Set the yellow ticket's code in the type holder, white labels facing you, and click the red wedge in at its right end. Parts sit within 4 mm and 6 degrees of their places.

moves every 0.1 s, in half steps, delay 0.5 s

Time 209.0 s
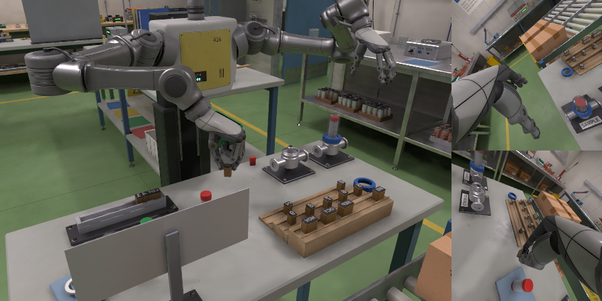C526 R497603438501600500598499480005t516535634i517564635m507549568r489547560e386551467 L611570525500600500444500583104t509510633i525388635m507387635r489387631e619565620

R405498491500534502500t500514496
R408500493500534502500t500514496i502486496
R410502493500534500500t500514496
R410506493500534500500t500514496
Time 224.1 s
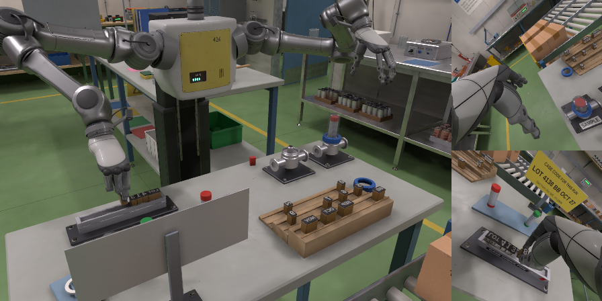C526 R434619431500600500551500414005t516534634i517563636m507548568r488547560e352531497 L611570525500600500444500583104t509510633i525388635m507387635r489387631e619565620

R500508504t499514496
R500508504t499514496i502487495
R502508504t499515495
R504506506t499515495
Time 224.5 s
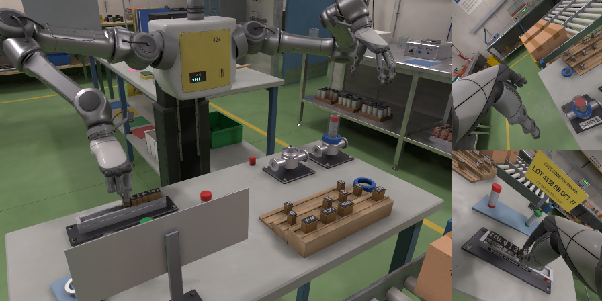C526 R435620432502600499551499414005t516534634i517563636m507548568r488547560e352532497 L611570525500600500444500583104t509510633i525388635m507387635r489387631e619565620

R504502506t499514495
R502500504t499514496
R502500504t499514496
Rt499514496
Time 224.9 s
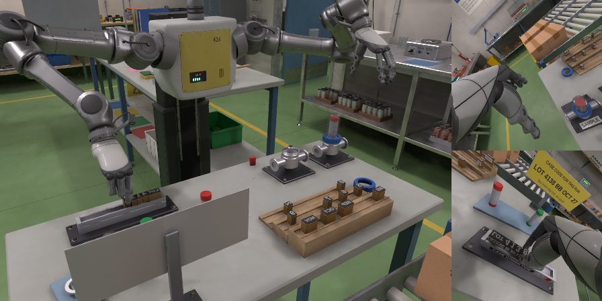C526 R435623432502600499551498414005t516534634i517563635m507548568r488547560e352534496 L611570525500600500444500583104t509510633i525388635m507387635r489387631e619565620

Rt499514496
Rt499514496
Rt499514496
Rt499514496
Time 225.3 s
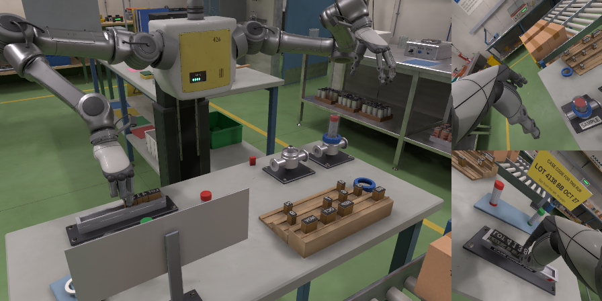C526 R436624432502600499550498414005t516534634i517563635m507548568r488547560e353535495 L611570525500600500444500583104t509510633i525388635m507387635r489387631e619565620

Rt498514496
Rt498514496
Rt498514496
Rt498514496
Rt498514496
Rt498514496
Rt498514496
Rt498514496
Rt498514496
Rt498514496
Rt499508498i501493498
Rt500501500i500499500
Rt500499500i500501500
hold
Rt500499500i500501500
Ri500501500
Rt499496500i499504500
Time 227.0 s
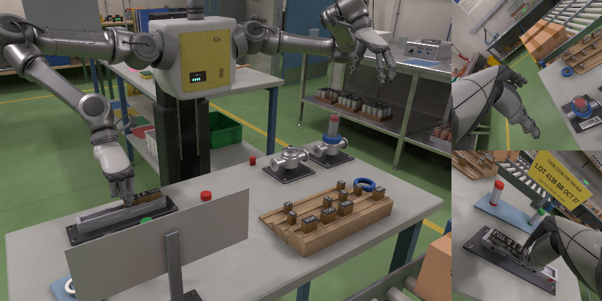C526 R436624432502600499551498414007t516533634i517564636m507548568r488547560e353535495 L611570525500600500444500583104t509510633i525388635m507387635r489387631e619565620

hold
Rt500498500i500504500m500500502r500499502
Ri500503500m500498504r501498506
R500488502t500502500m500499508r501497507
R500466502m500499505r501498507
R508442504r500499505
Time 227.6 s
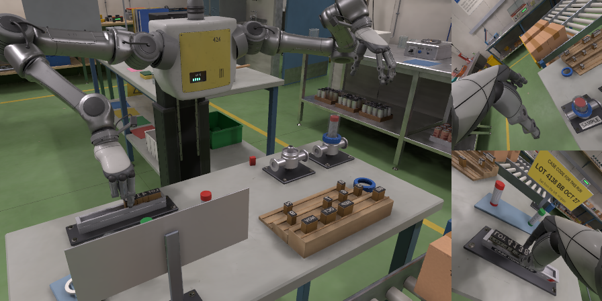C526 R436624432502600499551499414010t515531634i517566636m507548568r488547560e353535495 L611570525500600500444500583104t509510633i525388635m507387635r489387631e620565620

R528422505m500500502r500500504
R554428505
R584454504m500500502e532538450
R604480503m500500502e552562427
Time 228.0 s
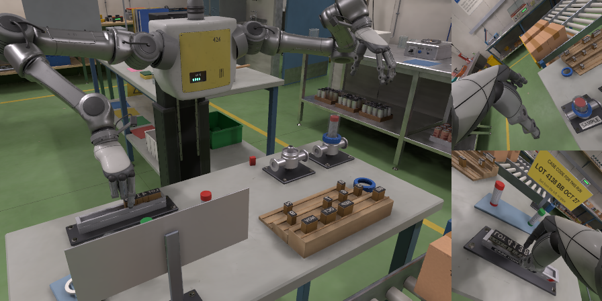C526 R436623432502600499551498414013t515529634i517570636m507547572r489545565e353535496 L611570525500600500444500583104t509510633i525388635m507387635r489387631e620565620

R610492502m500500502
R610498506m500500502
R611498508500498500500m500500502
R610496506m500501502
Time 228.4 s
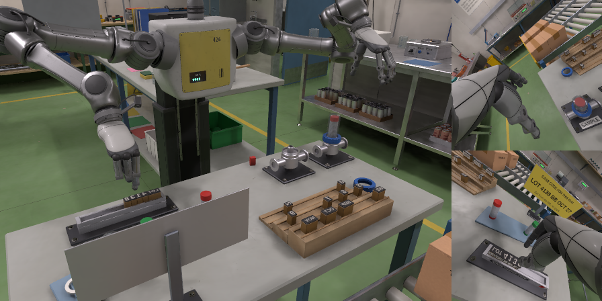C526 R442609433502600499551498414012t515530634i517571636m507547576r489544571e354531496 L611570525500600500444500583104t509510633i525388635m507387635r489387631e619565620

R610498506
R608498505498500500500
R608498505e610532454
R608498507
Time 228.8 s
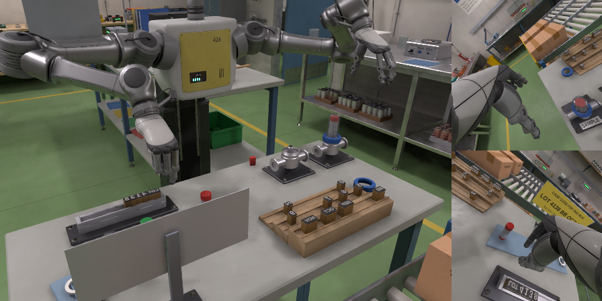C526 R466607433502600500551499414012t515530634i517571636m507546578r489544571e366545480 L611570525500600500444500583104t509510633i525388635m507387635r489387631e620565620

R608498507
R608498505
R608498505498498500500
R608498505
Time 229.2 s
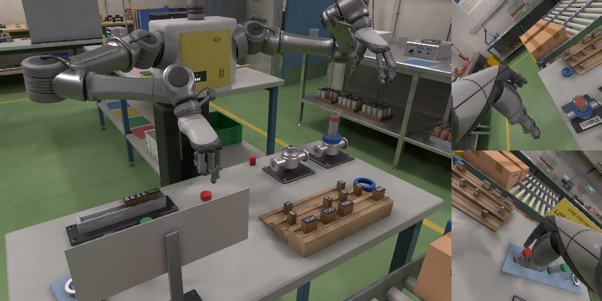C526 R488607434501600500551500414012t515530634i517571636m507547580r489544571e387557467 L611570525500600500444500583104t509510633i525388635m507387635r489387631e620565620

R608498505e612502498
R608496505500500498500e610502506
R606496505e613502512
R606498505
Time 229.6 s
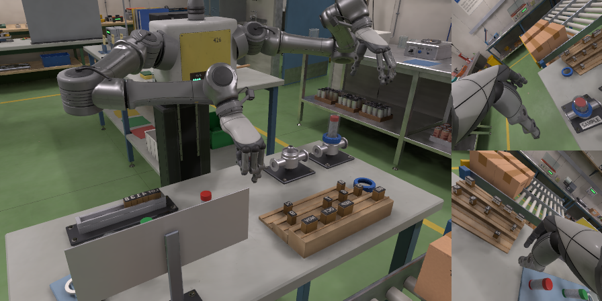C526 R515607434501600500551500414012t515530634i517571636m507547580r489544571e412562460 L611570525500600500444500583104t509510633i525388635m507387635r489387631e620565620

R606498503
R606498503
R606498503498498498500
R606498503
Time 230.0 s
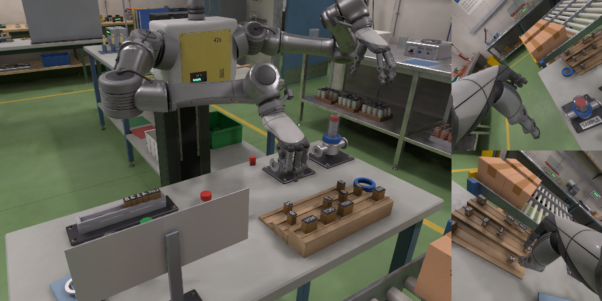C526 R537607435500600500552500415012t515530634i517571636m507547580r489544571e437563459 L611570525500600500444500583104t509510633i525388635m507387635r489387631e620565620

R604500503498500498500e620488570
R594506501e614484578
R574514500e600498581
R548520500e574512570
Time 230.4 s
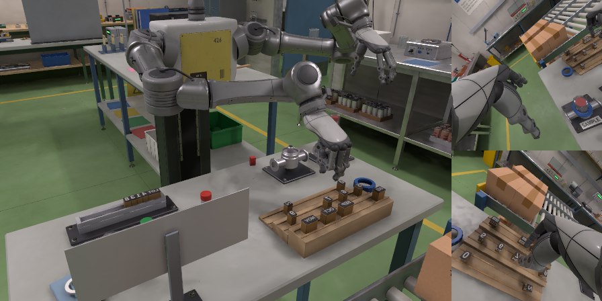C526 R561607436500600501552501415012t515530634i517571636m507547580r489544571e461563465 L611570525500600500444500583104t509510633i525388635m507387635r489387631e620565620

R518524499e540514540
R500520496
hold
hold
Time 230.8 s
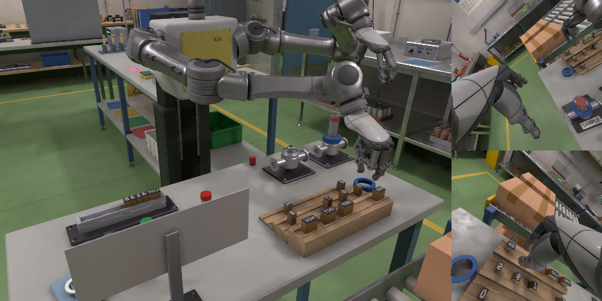C526 R588608437499600501553501415012t515530634i517571636m507547580r489544571e487560479 L611570525500600500444500583104t509510633i525388635m507387635r489387631e620565620

hold
R494498502
hold
R492504500
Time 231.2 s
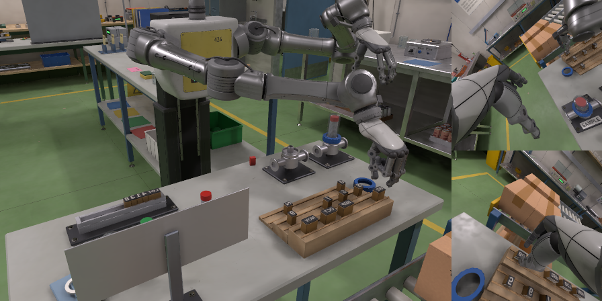C526 R595612437499600500553501415012t515530634i517571636m507547580r489544571e496562488 L611571525500600500444500583104t509510633i525388635m507387635r489387631e620565620

R490514499
R488520499
R490522501
R492520500
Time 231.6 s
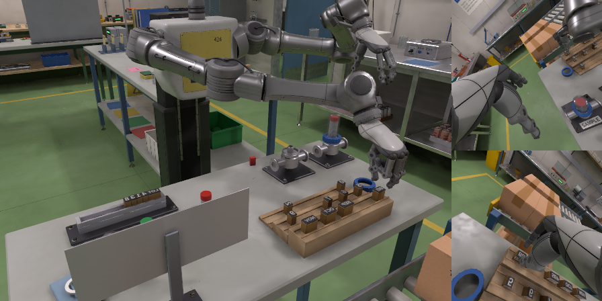C526 R595613436500600500553500415012t515530634i517571636m507547580r489544571e496562488 L611570525500600500444500583104t509510633i525388635m507387635r489387631e620565620

R496512502
R496506502
hold
hold
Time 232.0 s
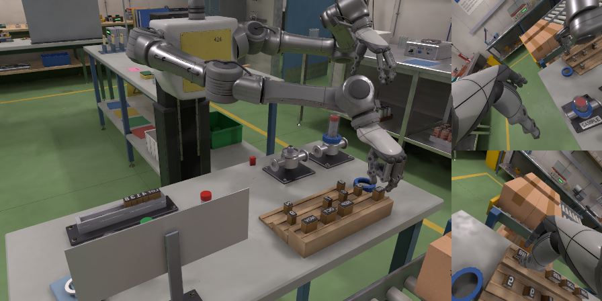C526 R594616436500600500552500415012t515530634i517571636m507547580r489544571e495564487 L611570525500600500444500583104t509510633i525388635m507387635r489387631e620565620

hold
hold
R494498502
R490498504
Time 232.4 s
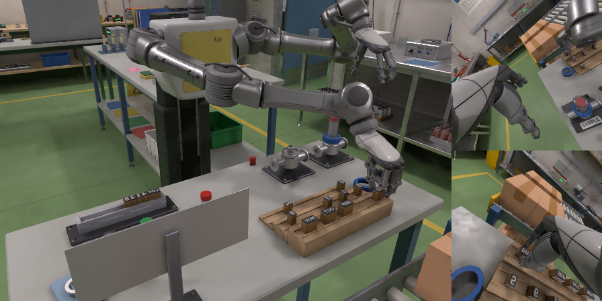C526 R594619436500600500553500415012t515530634i517571636m507547580r489544571e495566488 L611570525500600500444500583104t509510633i525388635m507387635r489387631e620565620

R488498505
hold
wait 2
R500496502
R504496502
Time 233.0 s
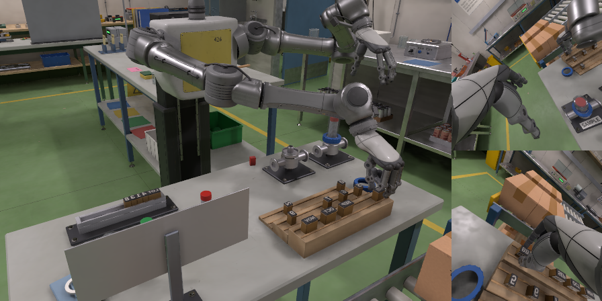C526 R594619436500600500553500415012t515530634i517571636m507547580r489544571e495566487 L611570525500600500444500583104t509510633i525388635m507387635r489387631e620565620

hold
R496496502500500500500
hold
hold
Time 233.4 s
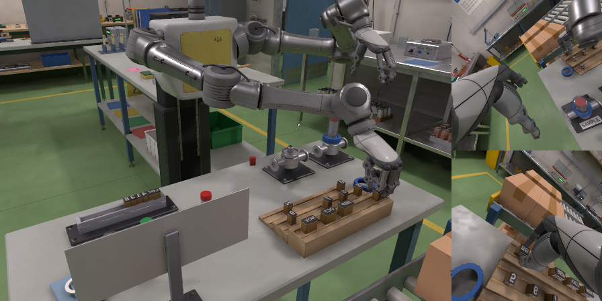C526 R593619436500600500552500415012t515530634i517571636m507547580r489544571e494566487 L611570525500600500444500583104t509510633i525388635m507387635r489387631e619565620

Rt500501500i500497500
Rt501505500i500494500
hold
Ri501494500
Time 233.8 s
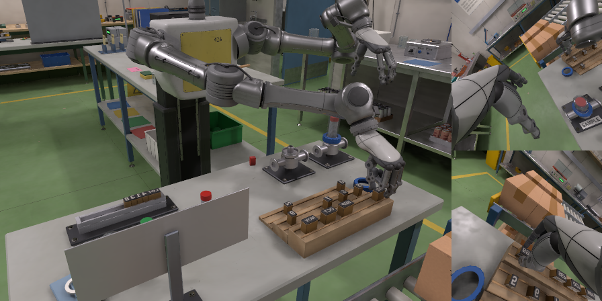C526 R594619436500600500552500415012t515530634i517571636m507547580r489544571e496566489 L611571525500600500444500583104t509510633i525388635m507387635r489387631e620565620

Rt500499500i500497500
Rt500505499i501493498m500500499r500500499
Rt501511497i502489496m500500496r500500497
Rt501516495i502487495
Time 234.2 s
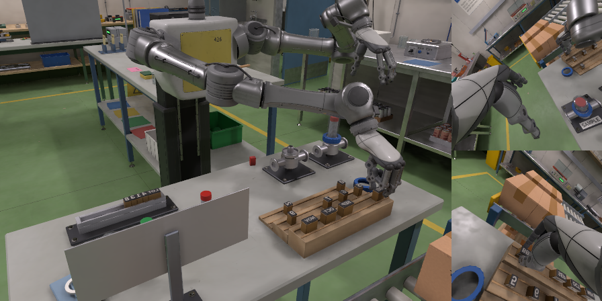C526 R594619436500600500553500415008t516533634i517567636m507547580r489544571e496566489 L611570525500600500444500583104t509510633i525388635m507387635r489387631e620565620

R494494502t501515495m500500497r500500497
R494476502t502516495i502487495m500500497r500500497
R492454502t501514496i502486495m500500497r500500497
R474434501t501514496m500500497r500500497
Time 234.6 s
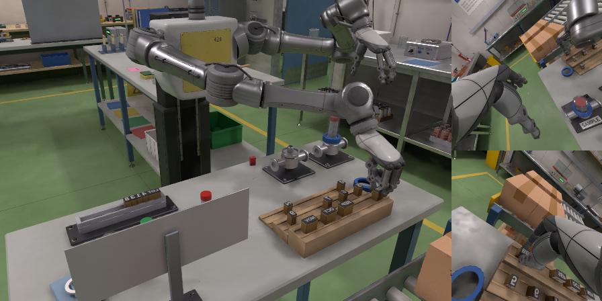C526 R594619436500600500553500415007t516533634i517564636m507547580r489544571e496566489 L611570525500600500444500583104t509510633i525388635m507387635r489387631e620565620

R452426498t501514496m500500497r500500497e449464446
R424446496t501514496m500500497r500501497
R400470495t501514496m500500497r500501497
R390488494t501514496m500500497
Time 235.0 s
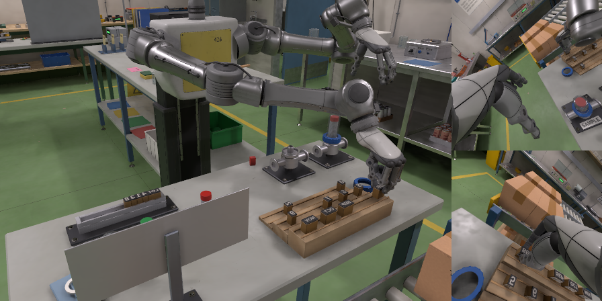C526 R594616436500600500553500415004t516535634i517564635m507548575r490544567e496565488 L611571525500600500444500583104t509510633i525388635m507387635r489387631e620565620

R390498496t501514496m500500497r500501498
R392500495t501514496m500501497
R392500495t501514496r499501499e400506467
R390500496t501514496r499501499e401502473
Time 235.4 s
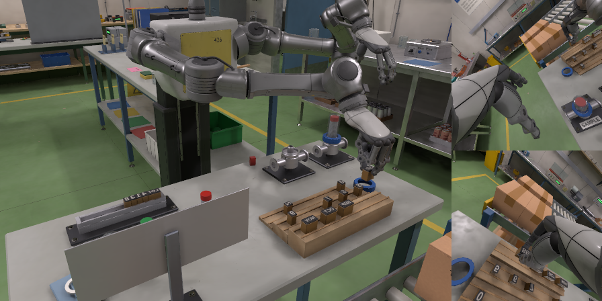C526 R583604435500600499553499415005t516535634i517564635m507548572r489544563e483559476 L611570525500600500444500583104t509510633i525388635m507387635r489387631e620565620

R390500494t501514496e401500479
R390502494t501514496e401500485
R390500494t501514496e399498491
R390500494t501514496e400496497
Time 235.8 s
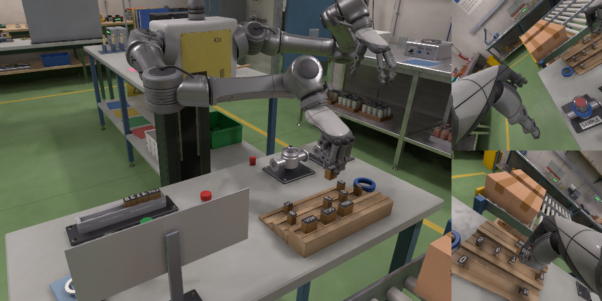C526 R559603434501600499553499415005t516535634i517564635m507549568r489546561e458562464 L611570525500600500444500583104t509510633i525388635m507387635r489387631e620565620

R390500496t501515496e400492503
R390500496t501515496e400490509
R390500496t501514496e399488515
R392502495t501514495e401484521
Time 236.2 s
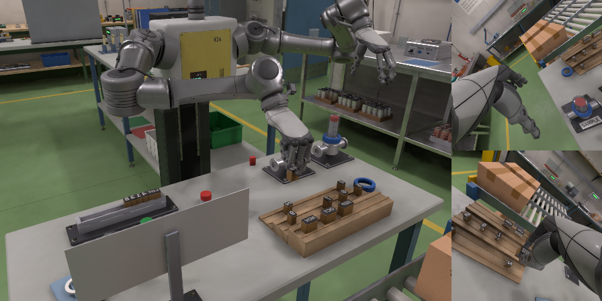C526 R539603433501600499553499415005t516535634i517564635m507549567r489546560e435562459 L611570525500600500444500583104t509510633i525388635m507387635r489387631e619565620

R392500493t501514495e403480527
R392498495t501514496e404470533
R392500497t501514496
R394498495t501514496
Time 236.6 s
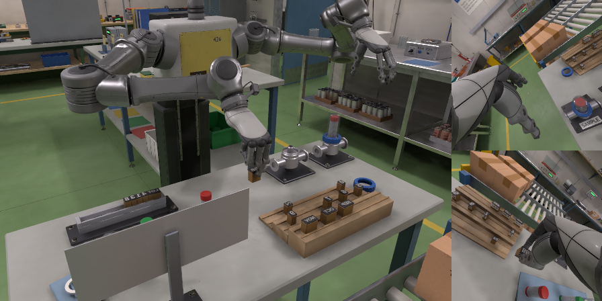C526 R512603432501600499553499415005t516535634i517564635m507549567r488547560e411560460 L611570525500600500444500583104t509510633i525388635m507387635r489387631e619565620

R394498495t501515496
R394498495t501515496
R394498495t501515496
R394500495t501514495
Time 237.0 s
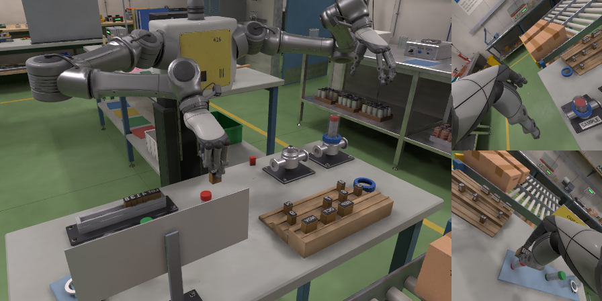C526 R489603431500600499553499415005t516535634i517564635m507549567r488547560e388555466 L611570525500600500444500583104t509510633i525388635m507387635r489387631e619565620

R394498495500502500500t501514495
R396500497t501514495
R398504497t501514496
R406522499t501514496
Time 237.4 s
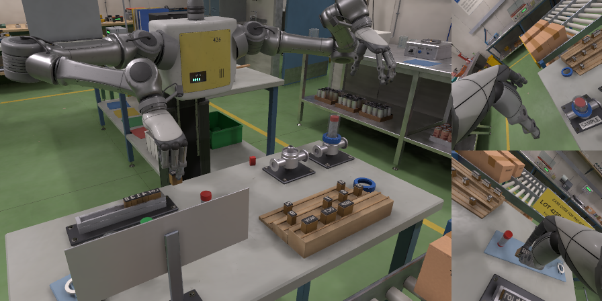C526 R465603429500600500553500415005t516535634i517564635m507549567r488547560e368546478 L611570525500600500444500583104t509510633i525388635m507387635r489387631e620565620

R422542500t501514496
R456554502t501515496
R488558507t501515496
R502546506t501515496
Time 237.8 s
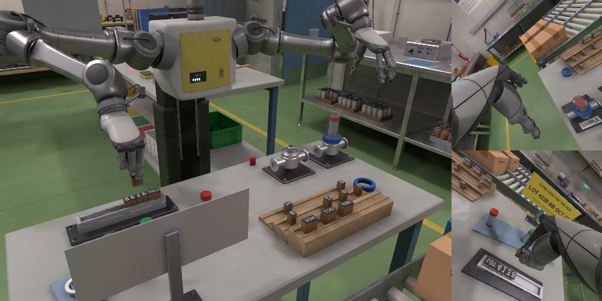C526 R442603428501600500552499415005t516535634i517564635m507549567r488547560e355532494 L611570525500600500444500583104t509510633i525388635m507387635r489387631e620565620

R504528504t501514496
Rt501514495
R500500506t501515495
Rt501515495
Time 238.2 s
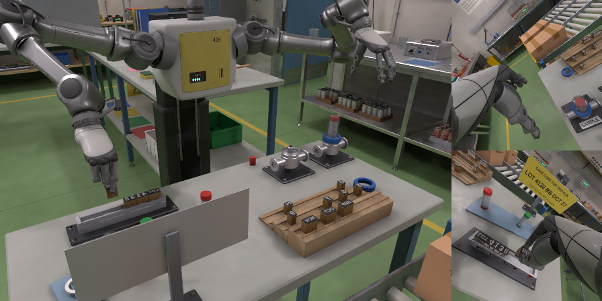C526 R428613428500600500552500415005t516535634i517564635m507549567r488547560e351525501 L611570525500600500444500583104t509510633i525388635m507387635r489387631e620565620

Rt501514496
Rt501514496
Rt501514496
R502498502t501515496
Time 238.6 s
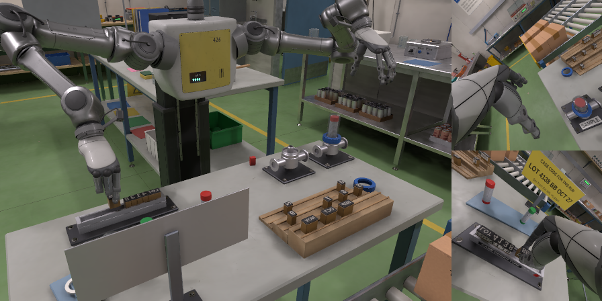C526 R429619429500600500552500415005t516535634i517564635m507549567r488547560e352529499 L611570525500600500444500583104t509510633i525388635m507387635r489387631e620565620

R504498500t501515496
Rt501515496
R502498502t501515495
Rt501515495
R500498504t501515495
Rt501514496
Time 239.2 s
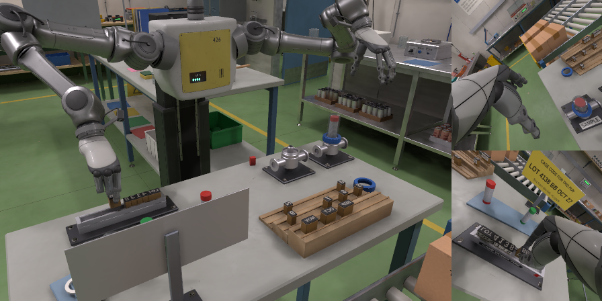C526 R429619429500600500552500415005t516535634i517564635m507549567r488547560e352529499 L611570525500600500444500583104t509510633i525388635m507387635r489387631e620565620

R502502504502500502500t501514496
R504506506t501514496
R504508506t501515495
R504508506500502500500t501515495
R502506506t501515495
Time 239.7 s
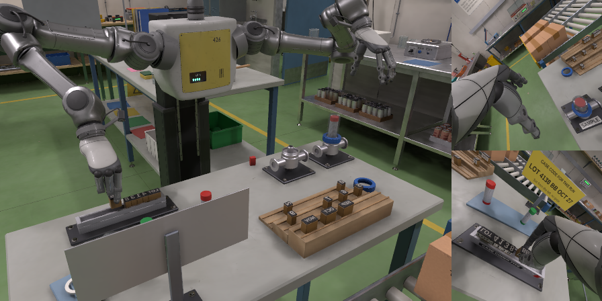C526 R430619429500600500552500415005t516535634i517564635m507549567r488547560e352530499 L611570525500600500444500583104t509510633i525388635m507387635r489387631e620565620

R502506504t501514496
R502508504t501514496
R502510504t501514496
R502508506t501515496
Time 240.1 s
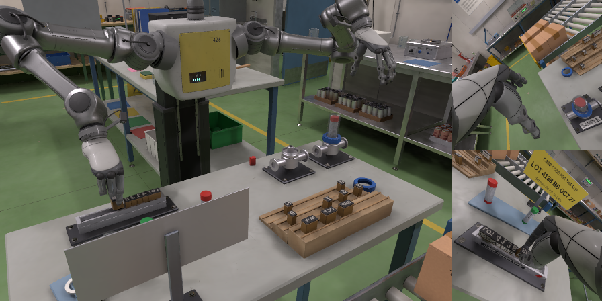C526 R431620429499600501552501414005t516535634i517564635m507549567r488547560e352531498 L611570525500600500444500583104t509510633i525388635m507387635r489387631e620565620

R504504506t501515496
Rt501515495
Rt501515495
R502500504t501515495
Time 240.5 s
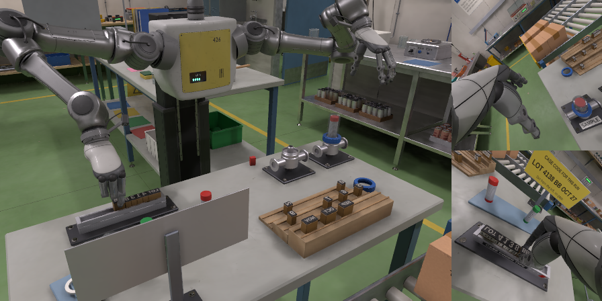C526 R431623430500600501551501414005t516535634i517564635m507549567r488547560e352532497 L611570525500600500444500583104t509510633i525388635m507387635r489387631e620565620

Rt501514496i502486496
R502498504t501514496
Rt501515495
R500498502t501515495
Rt501515495
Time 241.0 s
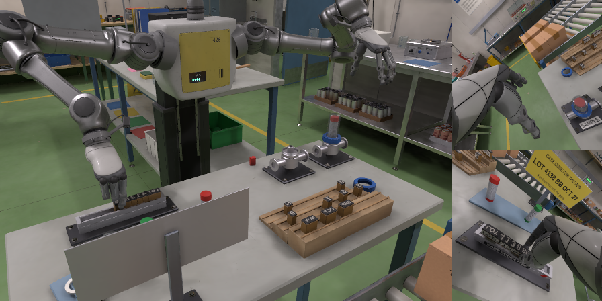C526 R432624430499600501551501414005t516535634i517564635m507549567r488547560e352534496 L611570525500600500444500583104t509510633i525388635m507387635r489387631e619565620

Rt501514496
Rt501514496
Rt501514496
R500498502t501515496
Rt501515495
Rt501515495
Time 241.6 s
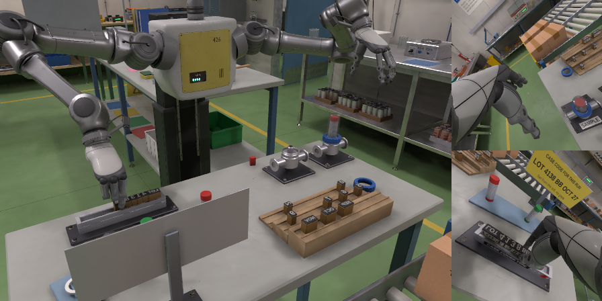C526 R432624430500600501551501414005t516535634i517564636m507549567r488547560e352534496 L611570525500600500444500583104t509510633i525388635m507387635r489387631e619565620

Rt501515495
Rt501509497i502491497
Rt500501500i500498500
Rt500499500i500501500
hold
Rt500499500i500501500
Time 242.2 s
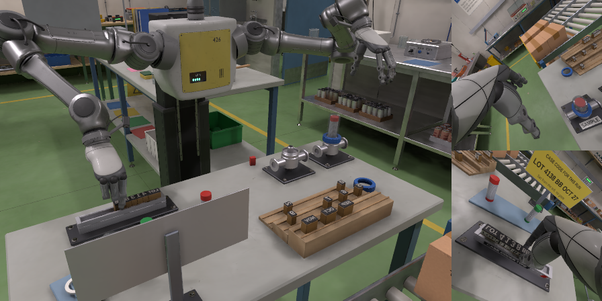C526 R432624430500600501551501414005t516535634i517564636m507549567r488547560e352533496 L611570525500600500444500583104t509510633i525388635m507387635r489387631e620565620

Ri500501500
Rt499496500i499504500
Rt499495500i499506499m500500502r500498504
Rt499496500i499505499m500498508r501497507
Rt500499500m500499506r501497507
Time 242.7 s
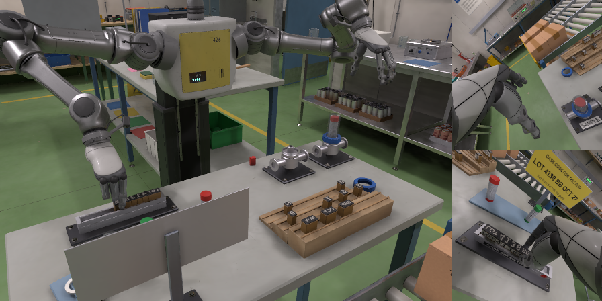C526 R432624430500600501551501414008t516533634i517566636m507549567r488547560e352533496 L611570525500600500444500583104t509510633i525388635m507387635r489387631e620565620

R500490504t500501500i500501500m499499508r500499506
R502472504i500499500m499500505r500500505
R508450504t500501500m499500506
R522430501m500500502
R546426498m500500502
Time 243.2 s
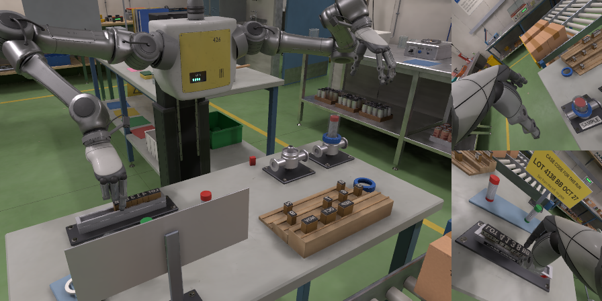C526 R432624430500600501551501414015t515529634i516571635m507548570r489544563e352534496 L611570525500600500444500583104t509510633i525388635m507387635r489387631e620565620

R576450492
R596476489
R603490487
R604496489
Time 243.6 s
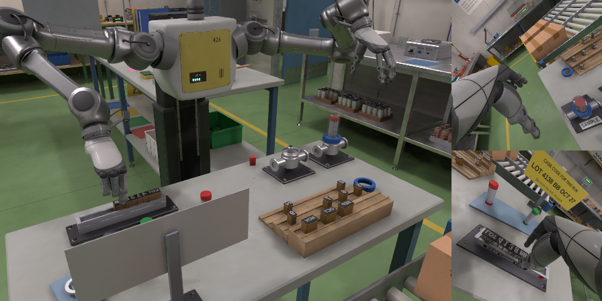C526 R432618430500600501551501414014t515529634i516572635m507547578r489543570e352531498 L611570525500600500444500583104t509510633i525388635m507387635r489387631e620565620

R604498491
R604496491e581556434
R604496491e589546439
R604498491
